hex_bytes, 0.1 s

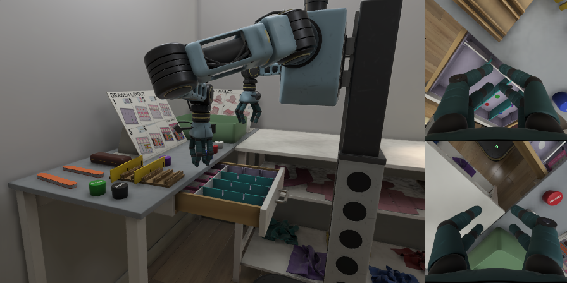R 169 164 1239, 0 100 0, -92 0 -38, 46, tips 19 -31 131, 19 32 131, -19 31 131, -19 -31 131. L -35 255 861, 0 100 0, -36 0 93, 9, tips 19 12 131, 19 -13 131, -19 -12 131, -19 12 131. Base. Camera 384, 0 21 98, 100 -2 0

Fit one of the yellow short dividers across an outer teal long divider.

80080080080080080096080080080080080080080080080080080080091A87879C7F7805659EAA800800800800800800800800800800800800800800800
